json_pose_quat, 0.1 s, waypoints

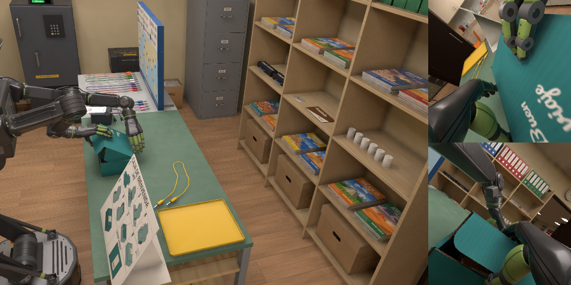R 460 6 969, 59 1 -80, 80 1 59, 81, tips 15 -1 124, 21 95 126, 4 95 126, -13 95 121, -28 96 106. L 608 8 911, 10 -5 -99, -2 100 -5, 96, tips 15 12 123, 21 -106 124, 4 -106 125, -13 -107 122, -28 -103 103. Base. Camera 372 -1543 1899, 34 78 -52, 93 -36 7
{"right": {"position": [0.460, 0.006, 0.969], "rotation": [0.220, 0.668, 0.676, 0.222], "gripper": 0.081, "thumb": [0.015, -0.001, 0.124], "index": [0.021, 0.095, 0.126], "middle": [0.004, 0.095, 0.126], "ring": [-0.013, 0.095, 0.121], "little": [-0.028, 0.096, 0.106]}, "left": {"position": [0.608, 0.008, 0.911], "rotation": [0.048, -0.012, 0.998, -0.026], "gripper": 0.096, "thumb": [0.015, 0.012, 0.123], "index": [0.021, -0.106, 0.124], "middle": [0.004, -0.106, 0.125], "ring": [-0.013, -0.107, 0.122], "little": [-0.028, -0.103, 0.103]}, "base": [0.000, 0.000, 0.000]}

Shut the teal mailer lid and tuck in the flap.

{"right": {"position": [0.482, 0.006, 0.971], "rotation": [0.162, 0.684, 0.691, 0.167], "thumb": [0.015, 0.000, 0.124], "index": [0.021, 0.094, 0.125], "little": [-0.028, 0.096, 0.107]}, "left": {"position": [0.609, 0.007, 0.911], "rotation": [0.049, -0.014, 0.998, -0.027], "thumb": [0.015, 0.013, 0.123], "index": [0.020, -0.106, 0.124], "middle": [0.004, -0.107, 0.125], "ring": [-0.012, -0.106, 0.122]}, "base": [0.000, 0.000, -0.001]}
